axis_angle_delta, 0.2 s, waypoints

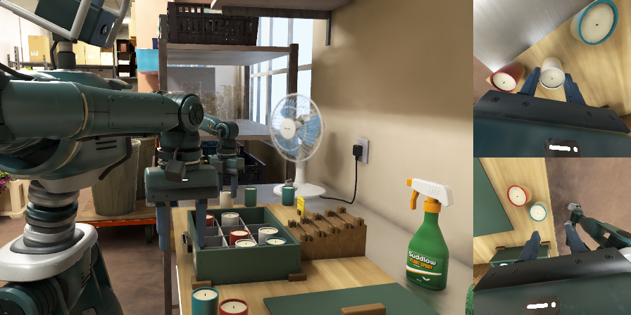R 324 -270 164, 0 0 -100, -95 -30 0, 50. L 363 399 72, 0 0 -100, 84 -54 0, 45. Base. Camera 430 -898 407, -3 99 -16, 100 3 1

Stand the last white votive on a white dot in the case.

right position: 0.1 0.0 0.0; rotation: -0.46 0.72 0.52 0.1
left position: -0.1 -1.8 4.3; rotation: -0.56 -0.29 -0.77 0.6; gripper: 3.8
base: 0.0 0.0 0.0
